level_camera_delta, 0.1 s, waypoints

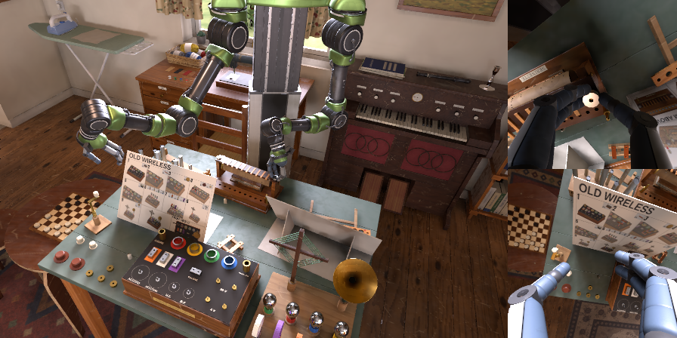R -498 774 961, 15 96 25, 99 -14 -6, 65, tips 0 -42 145, 12 40 146, -12 41 147. L 134 994 1150, -2 100 2, 54 3 -84, 13, tips 0 17 144, 12 -10 145, -12 -17 146. Base. Camera 1133, 2 64 77, 100 -3 0

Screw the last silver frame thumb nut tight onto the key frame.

R500500500500500500502t500500500i500500500m500500500 L500500501500528500487t500476488i500514493m500521491 B500500500
